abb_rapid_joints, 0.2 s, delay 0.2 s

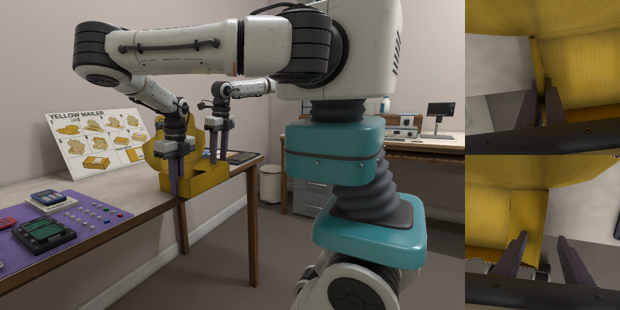R joints 85 25 -92 98 -101 84 -109, 478 -72 70, 12 2 -99, 4 -100 -1, 52. L joints 93 33 -110 100 -96 69 -110, 476 144 21, 9 0 -100, 4 -100 0, 9. Torso joints 343. Base. Camera -99 615 300, 58 -78 -23, -81 -59 -4
T_ROB_R: MoveAbsJ [85.5,25.3,-91.9,97.5,-100.9,83.7,-109.3], vmax, fine, tool0;
T_ROB_R: g_MoveTo 52.0;
T_ROB_L: MoveAbsJ [92.9,33.0,-110.3,99.5,-95.9,69.2,-109.8], vmax, fine, tool0;
T_ROB_L: g_MoveTo 8.9;
Set_torso [343.2];
Set_base [0.0,0.0,0.0];

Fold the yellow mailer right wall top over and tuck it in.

T_ROB_R: MoveAbsJ [81.9,23.1,-93.8,93.7,-103.0,81.5,-110.4], vmax, fine, tool0;
T_ROB_R: g_MoveTo 47.7;
T_ROB_L: MoveAbsJ [92.2,32.8,-110.6,98.9,-96.1,68.6,-110.3], vmax, fine, tool0;
T_ROB_L: g_MoveTo 0.0;
Set_base [0.0,-0.1,0.0];
